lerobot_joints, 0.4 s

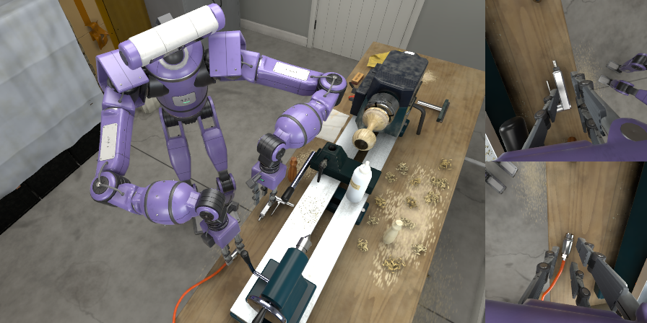R joints 92 38 -52 87 -115 93 -59, 653 15 53, 15 9 -99, 85 50 17, 30. L joints 74 77 -46 122 -99 84 10, 508 188 59, 9 -10 -99, -78 -62 -1, 31. Torso joints 423. Camera 1079 -7 1050, -60 13 -79, 28 96 -6
{"right_j1.pos": 91.5, "right_j2.pos": 38.1, "right_j3.pos": -51.9, "right_j4.pos": 86.7, "right_j5.pos": -114.5, "right_j6.pos": 92.9, "right_j7.pos": -58.8, "right_grip.pos": 24, "left_j1.pos": 73.8, "left_j2.pos": 76.6, "left_j3.pos": -46.2, "left_j4.pos": 122.3, "left_j5.pos": -98.9, "left_j6.pos": 84.4, "left_j7.pos": 10.5, "left_grip.pos": 24, "t1.pos": 422.9}

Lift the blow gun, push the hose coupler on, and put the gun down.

{"right_j1.pos": 91.3, "right_j2.pos": 38.0, "right_j3.pos": -52.0, "right_j4.pos": 86.8, "right_j5.pos": -114.8, "right_j6.pos": 92.6, "right_j7.pos": -58.7, "right_grip.pos": 24, "left_j1.pos": 73.8, "left_j2.pos": 76.2, "left_j3.pos": -46.8, "left_j4.pos": 122.1, "left_j5.pos": -100.9, "left_j6.pos": 84.7, "left_j7.pos": 11.1, "left_grip.pos": 24, "t1.pos": 423.0}
